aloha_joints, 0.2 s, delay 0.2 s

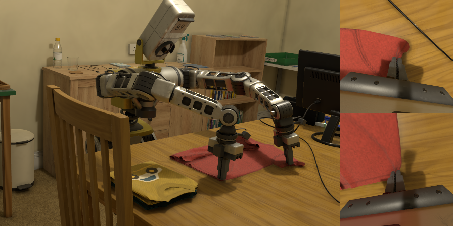R joints 104 12 -122 55 -62 75 -56, 579 -120 765, 1 0 -100, 100 2 1, 3. L joints 98 10 -117 39 -83 79 -92, 643 205 768, 16 26 -95, 86 -51 0, 3. Torso joints 225. Base. Camera 1355 -1162 1302, -69 68 -25, 69 72 8
[1.703, 0.177, -2.040, 0.688, -1.449, 1.375, -1.601, 0.03, 1.808, 0.213, -2.126, 0.960, -1.082, 1.310, -0.975, 0.02, 0.225, 0.000, 0.000, 0.000]

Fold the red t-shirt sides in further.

[1.784, 0.250, -2.031, 0.842, -1.444, 1.402, -1.451, 0.00, 1.869, 0.266, -2.138, 1.109, -1.126, 1.240, -0.899, 0.01, 0.225, 0.000, 0.000, 0.000]
